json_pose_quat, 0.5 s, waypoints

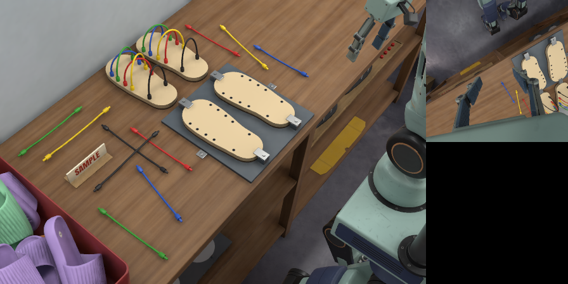R 291 -274 231, 11 9 -99, 25 96 11, 85. Base. Camera -46 761 1191, 38 -46 -80, -77 -63 0
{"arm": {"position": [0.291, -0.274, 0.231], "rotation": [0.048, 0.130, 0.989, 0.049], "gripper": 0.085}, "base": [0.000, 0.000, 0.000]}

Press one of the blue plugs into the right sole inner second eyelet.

{"arm": {"position": [0.367, -0.285, 0.186], "rotation": [0.133, 0.511, 0.813, 0.247], "gripper": 0.025}}
